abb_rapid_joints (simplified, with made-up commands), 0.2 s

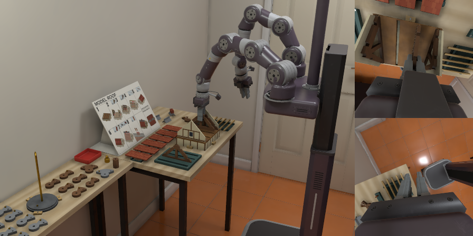R joints 6 28 31 115 -53 22 -28, 319 -284 189, -15 -29 -94, -96 28 7, 18. L joints -26 61 13 74 -4 31 25, 494 -10 122, 2 3 -100, -7 -100 -3, 11. Torso joints 848. Base. Camera -183 1937 948, 36 -86 -37, -92 -39 0
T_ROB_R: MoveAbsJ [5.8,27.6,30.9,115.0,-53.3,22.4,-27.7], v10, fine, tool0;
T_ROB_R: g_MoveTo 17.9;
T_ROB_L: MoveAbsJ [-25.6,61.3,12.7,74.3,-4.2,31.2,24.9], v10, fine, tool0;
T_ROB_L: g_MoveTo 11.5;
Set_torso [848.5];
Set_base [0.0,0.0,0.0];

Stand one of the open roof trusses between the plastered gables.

T_ROB_L: MoveAbsJ [-28.4,61.5,13.6,74.1,-14.4,30.4,37.1], v60, fine, tool0;
T_ROB_L: g_MoveTo 0.4;
Set_base [0.2,0.0,0.0];
